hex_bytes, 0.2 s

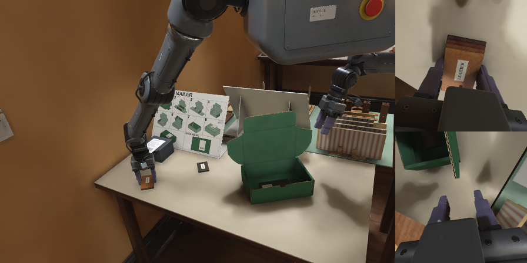R 430 590 1007, -33 94 -7, -10 3 99, 43. L -309 771 1011, 0 100 0, 99 0 11, 55. Base. Camera 1565, -5 48 88, 99 11 0

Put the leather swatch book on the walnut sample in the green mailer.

8008008008008008008A58037EA767800800800853800800800
